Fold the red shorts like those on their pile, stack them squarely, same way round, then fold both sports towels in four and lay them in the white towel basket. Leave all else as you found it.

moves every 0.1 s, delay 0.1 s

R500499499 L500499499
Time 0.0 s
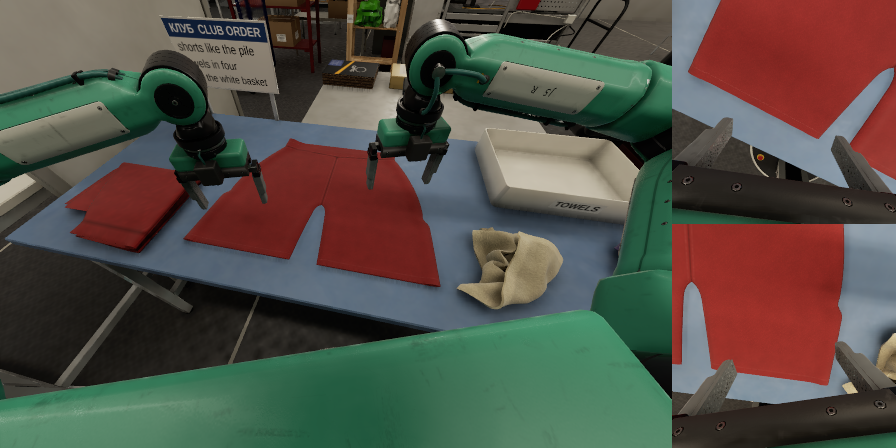C552 R535580339500600501599500514110e624538320 L449586330499600500599501514110e365544293 E492552

E510500
E534498
E568497
E602495
E623495
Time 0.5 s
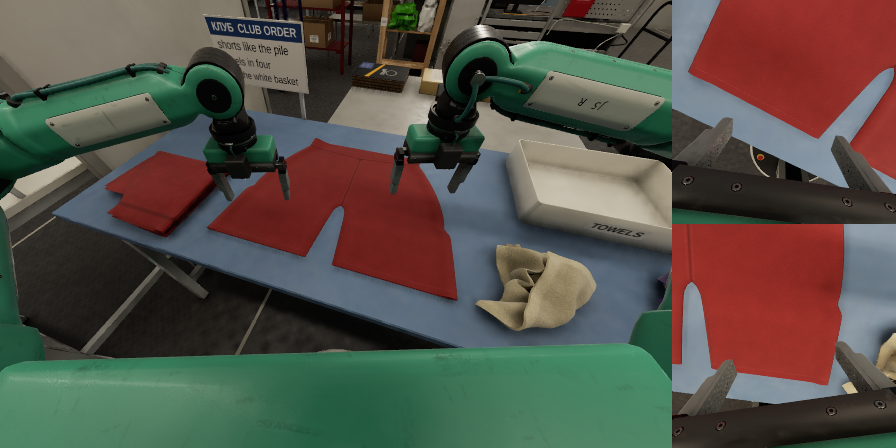C552 R552580332500600500600500497110e637538299 L466586337499600500600501497110e377544314 E501552

E628494
E615495
E587496
hold
hold
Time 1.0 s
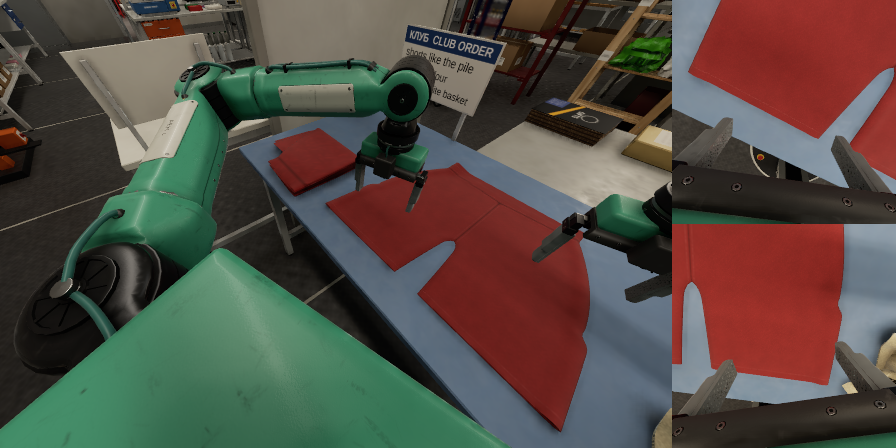C551 R600581287501600500582500442110e652538212 L531587338499600500582501442110e444545369 E535550

hold
hold
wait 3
E496500
E480499
E454499
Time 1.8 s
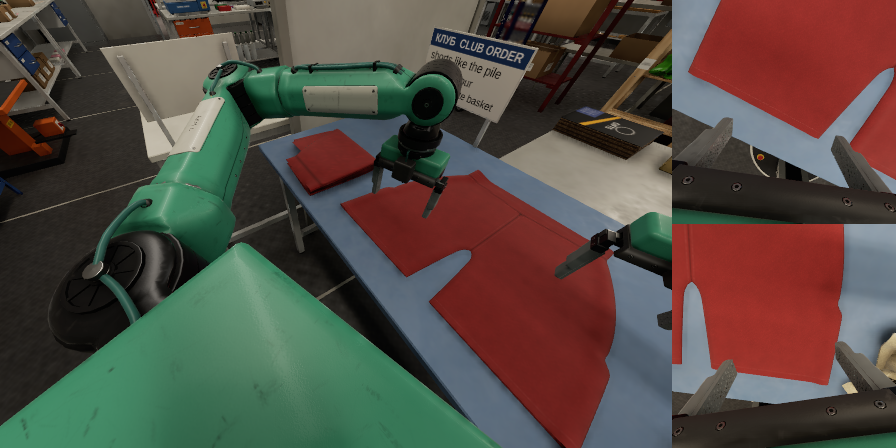C550 R602581282501600500579500439110e651538205 L536587337499600500579501439110e450545371 E538550

E422498
E391498
E364497
E346497
E336496
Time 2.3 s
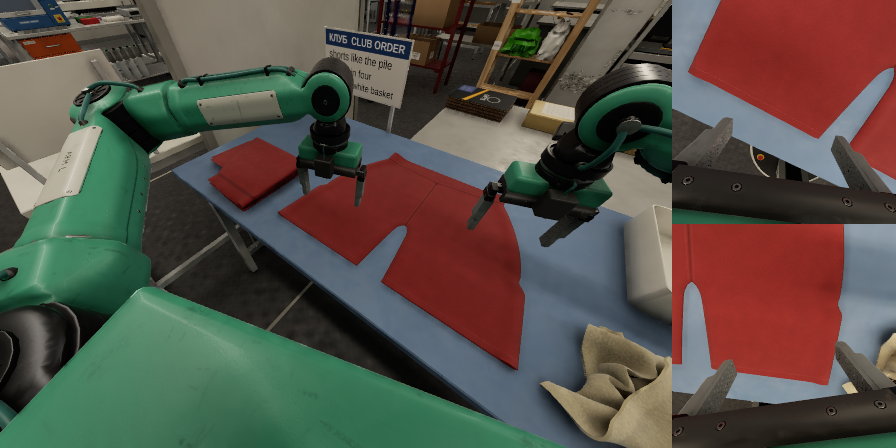C550 R573581318500600500597500475110e649538267 L491587342499600500597501475110e399545339 E514549

E335496
E345496
E362497
E388498
E419498
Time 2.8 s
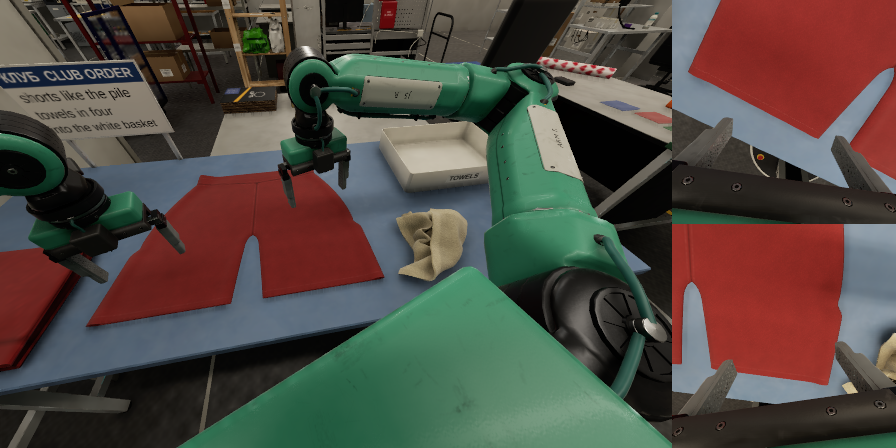C549 R484581342500600501583500555110e573539364 L411587297500600499583501555110e352546226 E466548

E452499
hold
hold
hold
hold
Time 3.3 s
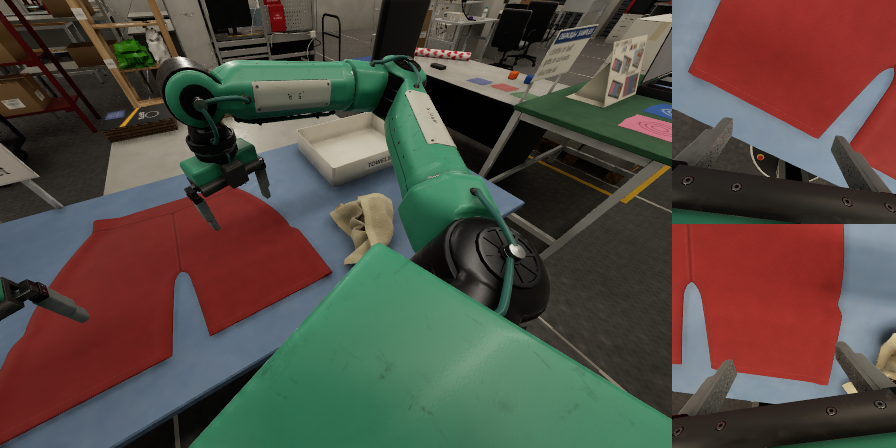C548 R454581332500600501564500576110e532539378 L396587268500600499564501576110e359546184 E450548

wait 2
E503500
E520503
E550507
E585512
E615516
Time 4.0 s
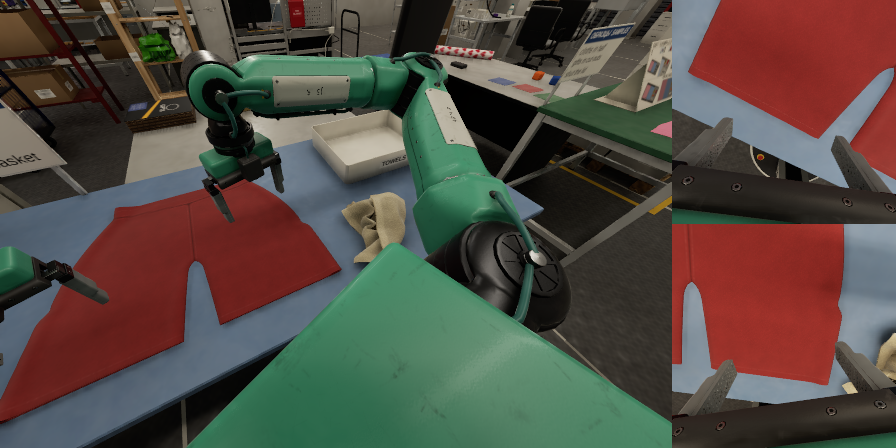C549 R465581337500600501572500569110e548539374 L401587280500600499572501569110e355545200 E456549

E631518
E632518
E617516
E586512
hold
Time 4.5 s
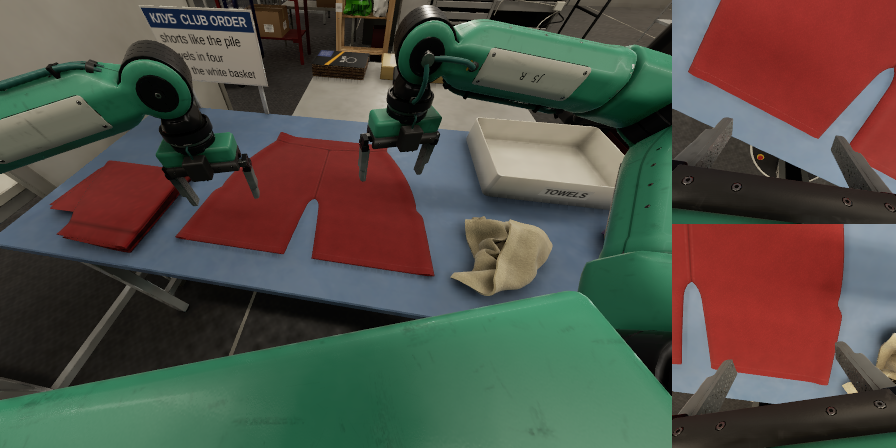C554 R536579339500600500599500512110e625537319 L451585331499600499599501512110e366544295 E493554

hold
hold
hold
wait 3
R500498499 L500498499
R500492499e499493501 L500492499e501494501
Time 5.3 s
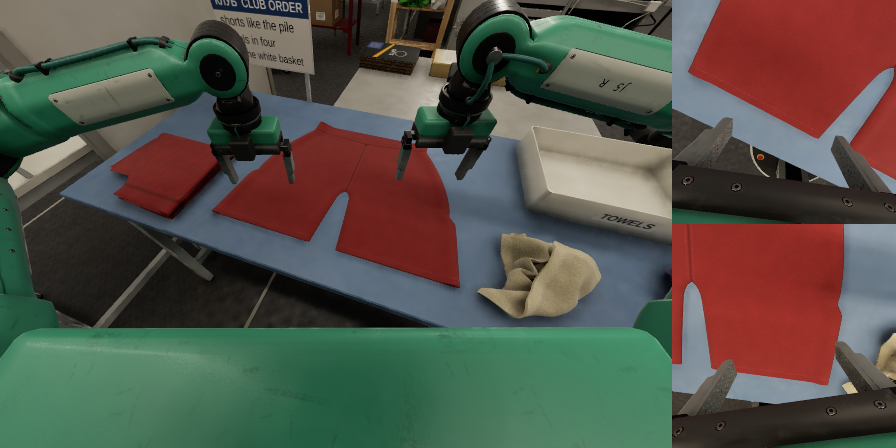C555 R549579334500600500600500500110e635537304 L463585337499600499600501500110e375543311 E500555

R500483499e499484501 L500483499e500485501
R500477499e499478501 L500477499e500478500
R500476498e499479501 L500476498e500478500
R500478499e499480501 L500478499e501479500
R499484499e499484501 L500484499e500484501
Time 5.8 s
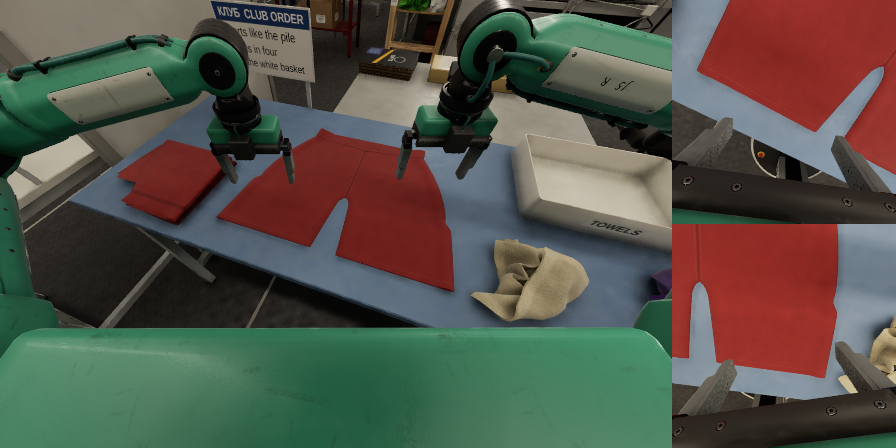C555 R549578334500600501600500500110e635536304 L463584337499600500600501500110e375543311 E500555

hold
R500498499 L499498499
hold
hold
hold
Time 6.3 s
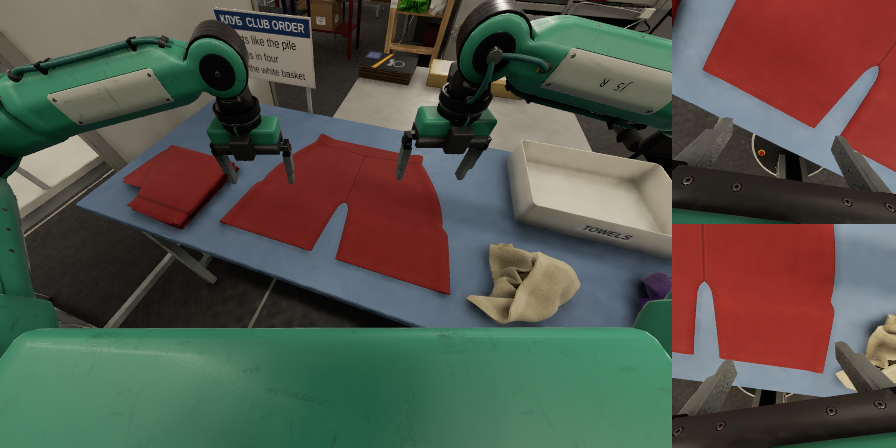C555 R549579334500600500600500500110e635537303 L463585337499600499600501500110e374543311 E500555

B500500498
B501501489
B503502474
B505503457
B507503443
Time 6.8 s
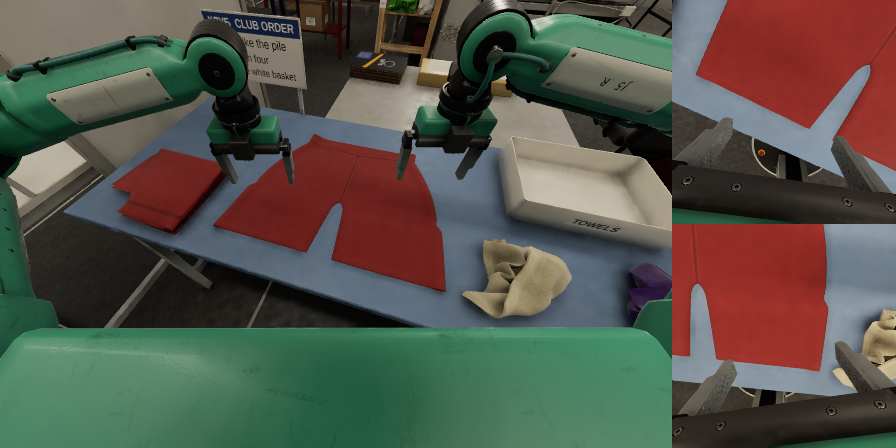C555 R549579334501600500600499500110e634536306 L463585337499600500600501500110e373543309 E500555

B508503435
B507504433
B507504436
B506503444
B505502457
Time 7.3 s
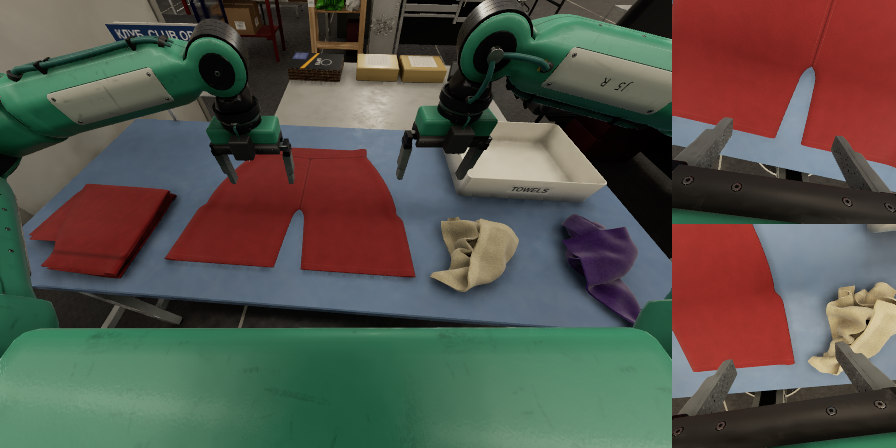C555 R549579334500600500600500500110e633536306 L463585337499600499600501500110e373543308 E500555

B503502473
L500499499
hold
hold
hold
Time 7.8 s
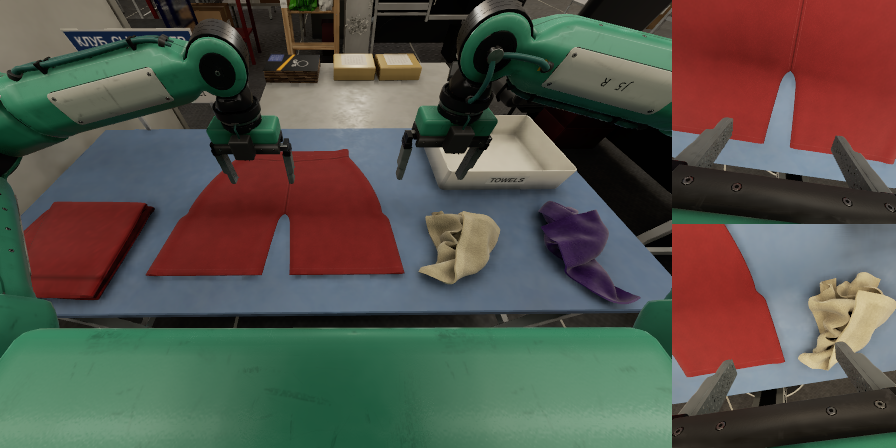C555 R549579334500600500600500500110e635536303 L463585337499600499600501500110e375543311 E500555

hold
R497500506501500500495 L506500496500500500495
R494500513501500500490 L511501493500500500490
R493501518501500500500 L514503491
R493501519502500500496 L515503491500500500496
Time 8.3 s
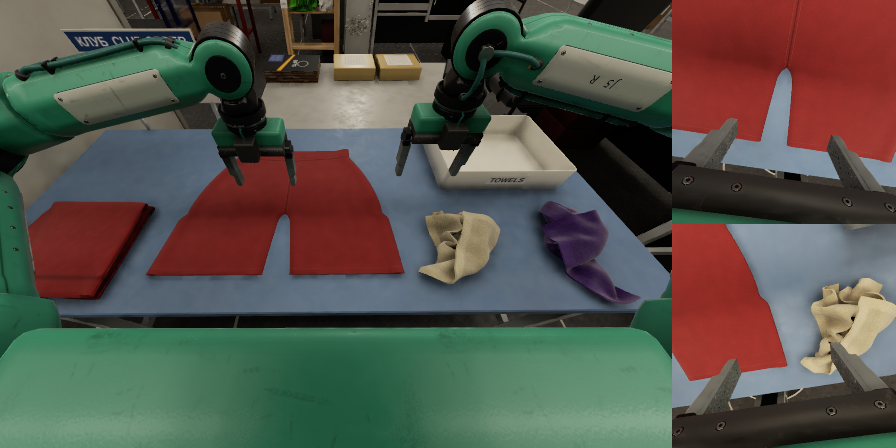C555 R548579338500600501600500500100e634537305 L466585335499600499600501500100e376543313 E500555

R492502521 L517503490
R491502523503500500495 L519504489500500500495
R489504525503500500500 L522505488
R489505528503500500495 L524506487500500499495
R487506531503500500500e483501514 L526507487
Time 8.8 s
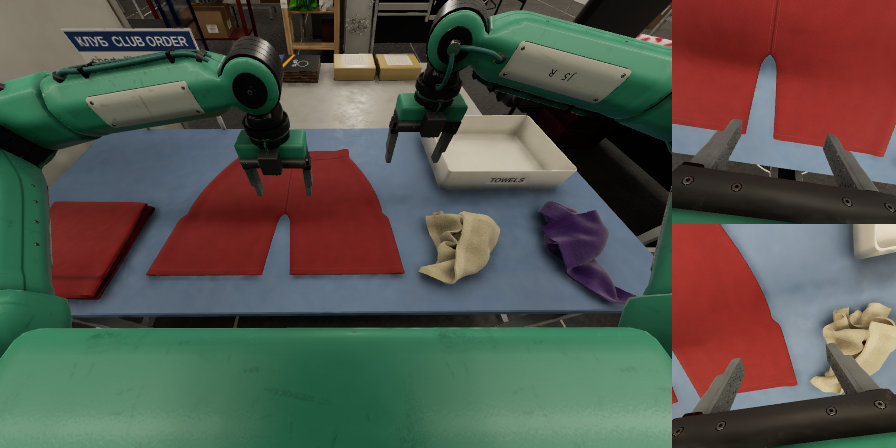C555 R543581350501600505600499500086e627537311 L476588330499600499600501500086e383543318 E500555

R486507534504500500495e481502515 L528508486500500500495
R485509536504500500500e479504516 L530509485
R484511537504500501496e478506516 L532510485501500499496
R483513539504500501500e475507517 L534512486
R482514539505500500495e473507517 L535513486500500500495
